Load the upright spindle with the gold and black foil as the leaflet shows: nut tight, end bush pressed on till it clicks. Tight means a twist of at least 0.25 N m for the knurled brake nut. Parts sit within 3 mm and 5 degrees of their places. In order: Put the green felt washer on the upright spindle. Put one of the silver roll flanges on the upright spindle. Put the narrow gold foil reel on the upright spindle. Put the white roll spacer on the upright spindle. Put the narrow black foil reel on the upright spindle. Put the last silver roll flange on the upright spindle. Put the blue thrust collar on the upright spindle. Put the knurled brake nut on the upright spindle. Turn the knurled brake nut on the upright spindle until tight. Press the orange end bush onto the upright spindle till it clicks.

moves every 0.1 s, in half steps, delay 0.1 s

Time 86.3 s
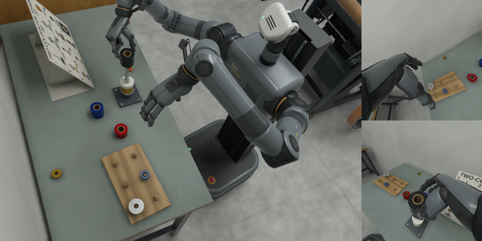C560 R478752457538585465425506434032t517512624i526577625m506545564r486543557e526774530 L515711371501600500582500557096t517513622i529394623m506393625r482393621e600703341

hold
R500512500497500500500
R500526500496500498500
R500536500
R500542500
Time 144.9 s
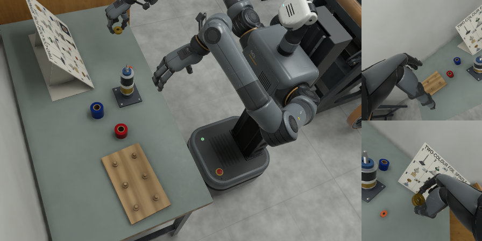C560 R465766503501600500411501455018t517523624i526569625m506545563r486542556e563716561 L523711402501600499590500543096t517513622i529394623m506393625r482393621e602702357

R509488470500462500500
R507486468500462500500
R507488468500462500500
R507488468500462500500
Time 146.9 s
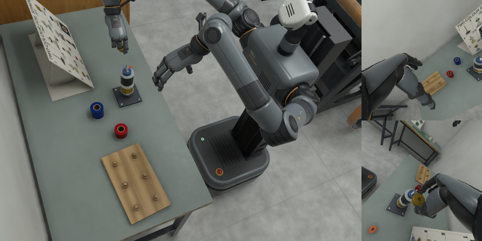C560 R473756466500600500536500407018t517523624i526569625m506545563r486542556e538711531 L523711402501600499590500543096t517513622i529394623m506393625r482393621e602702357

R511502457500462500500
R511504457501464502500
R511504457501464502500
R511506460500468500500
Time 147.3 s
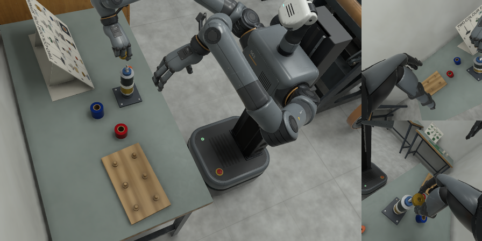C560 R476757457500600500560500420018t517523624i526569625m506545563r486542556e533713519 L523711402501600499590500543096t517513622i529394623m506393625r482393621e602702357

R509504467500474500500
R503502482500484500500
hold
hold
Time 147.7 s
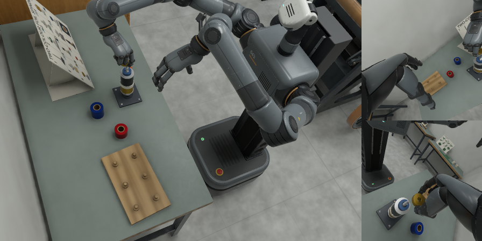C560 R477758450500600499575500434018t517523624i526569625m506545563r486542556e530715510 L523711401501600499590500543096t517513622i529394623m506393625r482393621e602702357

hold
R510506512
R516512523e509490536
R513518523e507494531
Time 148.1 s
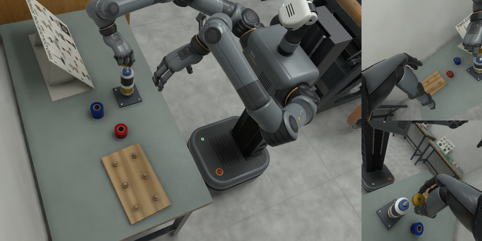C560 R478759451500600499575500434018t517523624i526569625m506545563r486542556e530715511 L523711402501600500590500543096t517513622i529394623m506393625r482393621e602702357

R506518511
R503520503
R502520499
R502522499
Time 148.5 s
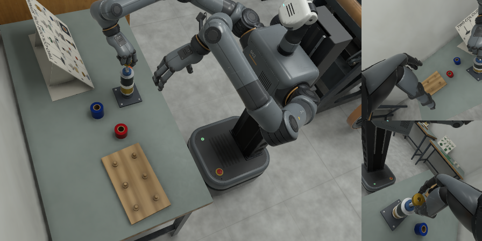C560 R480763454500600499575500434018t517523624i526569625m506545563r486542556e531715516 L523711402501600499591500543096t517513622i529394623m506393625r482393621e602702357

R500524500
R500524500
R500524500
R501522502
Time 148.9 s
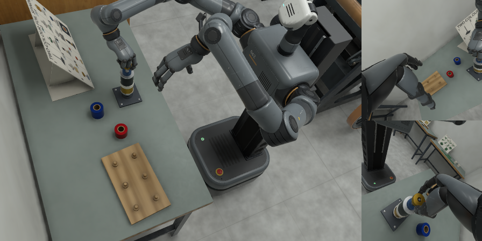C560 R480768454500600499575500434018t517523624i526569625m506545563r486542556e531717516 L523711402501600499590500543096t517513622i529394623m506393625r482393621e602702357

R501516502
hold
R501500502
hold
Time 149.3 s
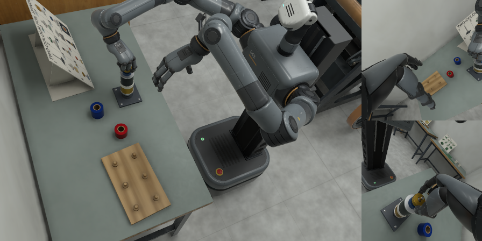C560 R479771454500600499575500434018t516523624i526569625m506545563r486542556e530718517 L523711401501600500590500543096t517513622i529394623m506393625r482393621e602702357

hold
R501500502502530499500
R501500504502560499500t505517496i498483495e524478558
R501498507500584500500
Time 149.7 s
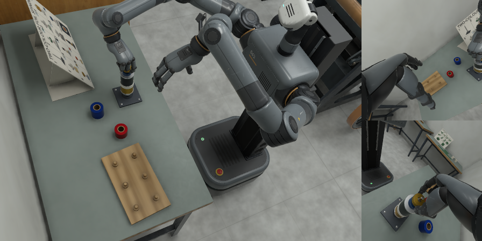C560 R479771454500600500564500423018t516523624i526569625m506545563r486542556e531718519 L523711401501600500590500543096t517513622i529394623m506393625r482393621e602702357

R501498507500600500500
R501498507500604500500e554468582
R504498507497600500500
R505500506497592500500e549468550
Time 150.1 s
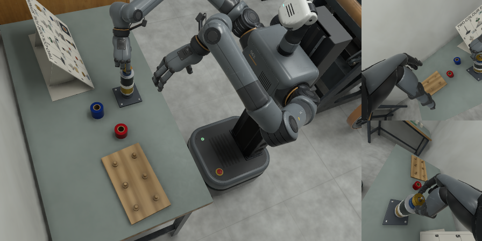C560 R479771455500600501499501400018t516523623i526570625m506545563r486542556e540712535 L523711402501600500590500543096t517513622i529394623m506393625r482393621e602702357

R507500505500584500500e541470531
R507500505500578500500e532476520
R507500502499576498500
R508500501499576498500e510494510
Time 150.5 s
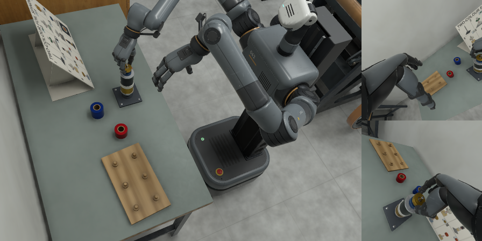C560 R479771456500600500441500419017t516524623i526570625m506545563r486542556e549706543 L523711401501600500590500543096t517513622i529394623m506393625r482393621e602703357

R508500501500580500500e495514507
R508502501503592500500
R508502501502604499500
R509502498502608499500
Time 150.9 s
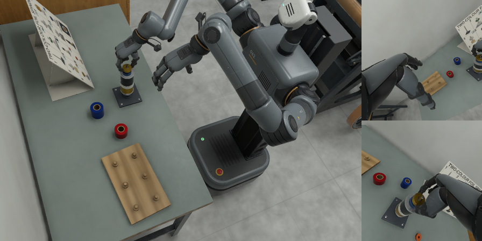C560 R479771456501600500404500470017t517524623i526571625m506545563r486542556e548706543 L522711402501600499591500543096t517513622i529394623m506393625r482393621e602702357

R509502498503608500500 L503500497
R506502498503608500500
R506502498502604499500t503510498i499488497e468482404
R505502496503590497500t501503500i500497500
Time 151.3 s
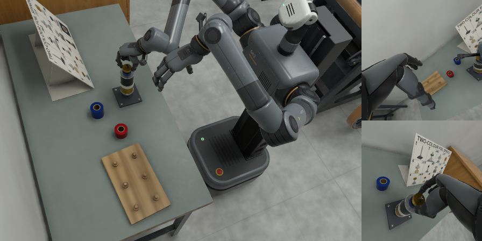C560 R481771456499600499412500547017t517524623i526571625m506545563r486542556e541703529 L523711402501600499590500543096t517513622i529394623m506393625r482393621e602702357

R503502497503568497500t499500500i500501500
R503502500502538499500t500499500i500502500 L498498501
Rt500498500i500502500
Rt501498500i500502500
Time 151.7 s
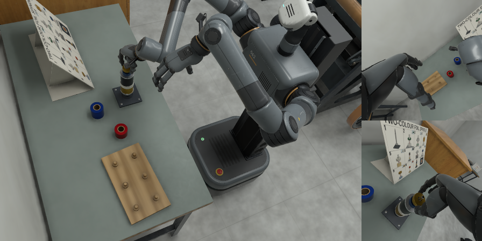C560 R481771455500600499438501578020t516522624i526573625m506545563r486542556e538701516 L523711401501600500590500543096t517513622i529394623m506393625r482393621e602703357

Rt500493500i500506500m500499503r500499502 L501500502
Rt500494500i500504500m500500506r500499505
Rm500500506r500499505
Rm500500506r500499506
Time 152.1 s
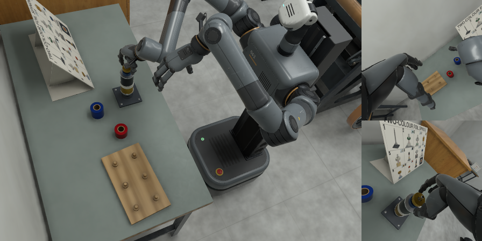C560 R481771455500600499438500578028t516516624i526578625m506544567r487541560e537701516 L523711402501600499590500543096t517513622i529394623m506393625r482393621e602703357

R498498501500484500500m500500505r500499505
R498498501500458500500m500499505r500499504
R498500501500430500500e519500562
R498500501498408501500m500500502r500500501
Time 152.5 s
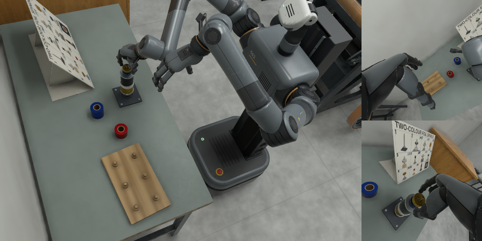C560 R481771455500600500423500564029t516515624i526578625m506544574r487540566e538702519 L523711401501600500590500543096t517513622i529394623m506393625r482393621e602703357

R498500501498396501500
R498500501498392501500e537524589
R497500500498392501500
R496498498498394501500
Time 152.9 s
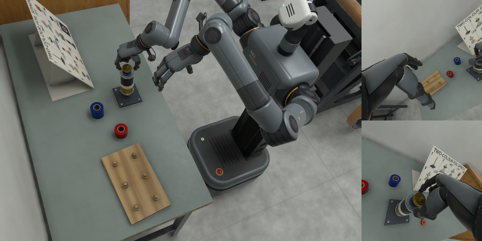C560 R480771456500600501400500493029t516515624i526578625m506544575r487540566e544705537 L523711402501600500591500543096t517513622i529394623m506393625r482393621e602703357

R496498498497402503500
R496498498496412501500
R496498498497420500500e503500503
R496498498498424501500
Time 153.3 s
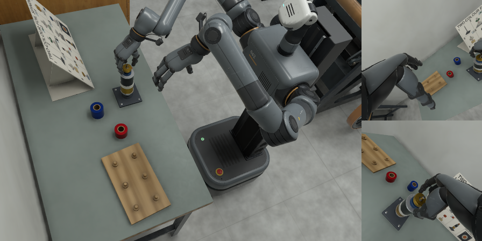C560 R480772456500600501428500430029t516515624i526578625m506544575r487540566e549709546 L523711402501600499590500543096t517513622i529394623m506393625r482393621e602703357

R496498495498422501500e479518486
R497498497500420500500e465540482
R499498498500410500500
R499500498500398500500
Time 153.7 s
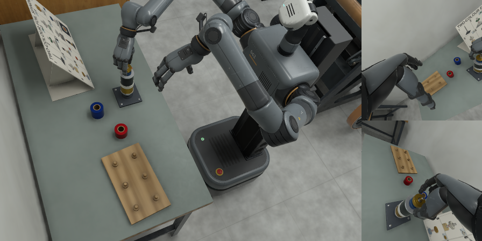C560 R479771455500600500479500402029t516515624i526578625m506544575r487540566e545713543 L523711402500600499590500543096t517513622i529394623m506393625r482393621e602702357

R501500494500392500500
R502500493500394500500t501502500i500497500
R502500496502406499500t500508500i499492500
R504500499503424500500t500512500i499487500
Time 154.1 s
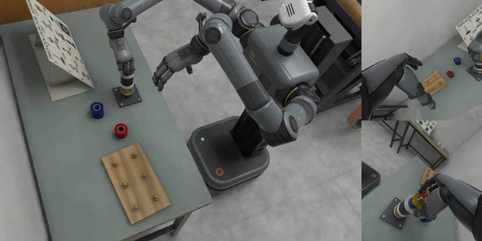C560 R479771454500600499553499415027t517516624i526576625m506544575r487540566e534720529 L523711402501600499590500543096t517513622i529394623m506393625r482393621e602702357

R503502500503454500500t500511500i499489500
R501500502503482500500t500499500i500497500
Rt500505498i499493497m500500499
Rt501512497i499487496m500500497r500500497
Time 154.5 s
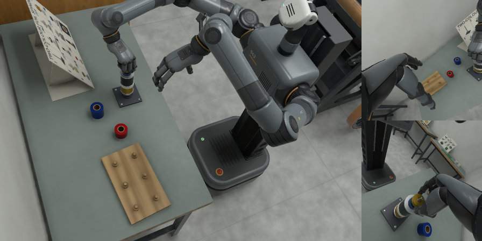C560 R480771454500600499575500433020t517521624i526570626m506544575r487540566e530723519 L523711401501600499590500543096t517513622i529394623m506393625r482393621e602702357

R500502503502504499500t502516496i499483495
R500500503500526500500m500500497r500500497e510486525
R498500504500554500500t502516497i499483495m500500497r500500497
R498500504500580500500m500500497r500500497
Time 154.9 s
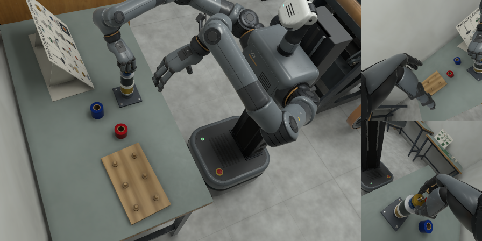C560 R479771454500600500565500424017t516522623i526569625m506544571r487540563e530722521 L523711401501600500590500543096t517513622i529394623m506393625r482393621e602702357

R497500505500598500500m500500497r500500497
R498500507499606498500e553470583
R498500507499604498500t504515497m500500497r500501497
R499502506500596500500e549470553
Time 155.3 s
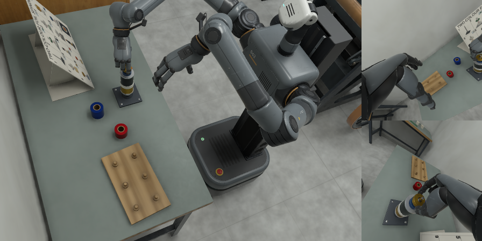C560 R479771455500600501500501400017t515523623i526570625m506544568r487540560e539717537 L523711402501600500590500543096t517513622i529394623m506393625r482393621e602702357

R499502506498590501500m500500497
R502502506498584501500m500500497r500501499
R504502505499582498500
R503502503500584500500
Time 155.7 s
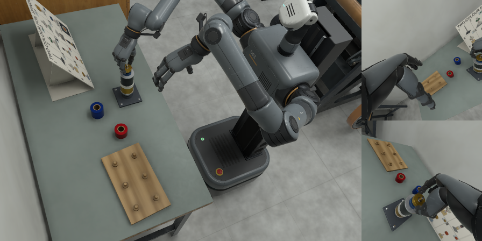C560 R479771455500600500439500421017t515523623i526570625m506544564r487542557e547713546 L523711401501600500590500543096t517513622i529394623m506393625r482393621e602702357

R504502505500590500500e498490491
R505502503500600500500
R505502503502606499500
R504502502503608500500
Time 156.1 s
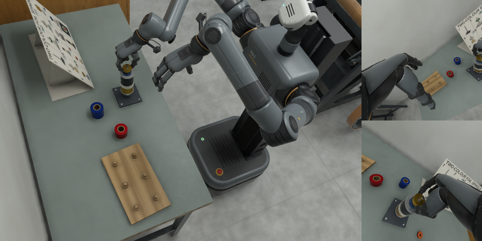C560 R479771456501600499402500478017t515523623i526570625m506544564r487542557e547711544 L523711401501600499590500543096t517513622i529394623m506393625r482393621e602702357

R504502502503610500500e460478419
R504500502503610500500t504514497m500501500r500501499
R504500502504600499500t502507499i499492498
R501500502503582497500t499500500i500501500m500499500r500499500
